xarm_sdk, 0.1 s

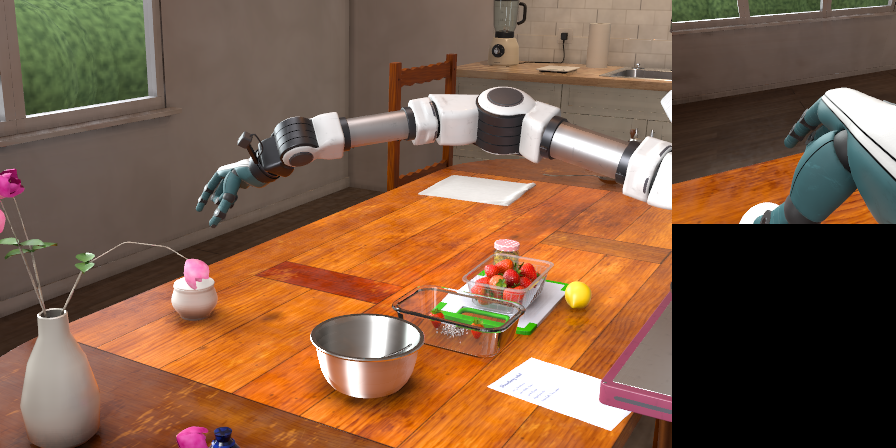R 1158 149 206, 37 46 -81, 84 -53 8, 50, tips 15 3 125, 15 91 126, 7 43 74, -10 40 66. Camera 103 1327 643, 52 -81 -28, -84 -54 0
arm.set_servo_cartesian([1158.1, 148.7, 205.9, 174.2, -35.7, 61.2])
arm.set_gripper_position(439)
arm.move_thumb(14.9, 2.5, 124.5)
arm.move_index(15.3, 90.7, 125.5)
arm.move_middle(6.6, 43.5, 73.7)
arm.move_ring(-9.9, 40.4, 66.1)

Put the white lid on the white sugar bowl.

finish()
